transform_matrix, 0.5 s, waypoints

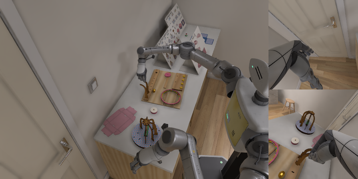R 621 -521 197, -14 4 -99, 25 97 0, 0, tips 18 45 134, 18 58 135, 7 49 68, -11 47 60. L 569 248 414, 0 0 -100, -96 -29 0, 104, tips 9 10 133, 25 -112 135, 6 -113 135, -11 -113 131. Base. Camera 531 625 1310, 11 -68 -73, -99 -8 -7
right matrix: -0.959 0.247 -0.136 0.621 0.244 0.969 0.039 -0.521 0.142 0.004 -0.990 0.197; gripper: 0.000; thumb: 0.018 0.045 0.134; index: 0.018 0.058 0.135; middle: 0.007 0.049 0.068; ring: -0.011 0.047 0.060
left matrix: 0.294 -0.956 -0.002 0.569 -0.956 -0.294 -0.002 0.248 0.002 0.002 -1.000 0.414; gripper: 0.104; thumb: 0.009 0.010 0.133; index: 0.025 -0.112 0.135; middle: 0.006 -0.113 0.135; ring: -0.011 -0.113 0.131
base: 0.000 0.000 0.000

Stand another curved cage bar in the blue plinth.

right matrix: -0.950 0.280 -0.136 0.621 0.277 0.960 0.040 -0.521 0.142 0.000 -0.990 0.225; thumb: 0.021 0.071 0.122; index: 0.023 0.033 0.122
left matrix: 0.294 -0.956 -0.002 0.569 -0.956 -0.294 -0.003 0.248 0.003 0.003 -1.000 0.414
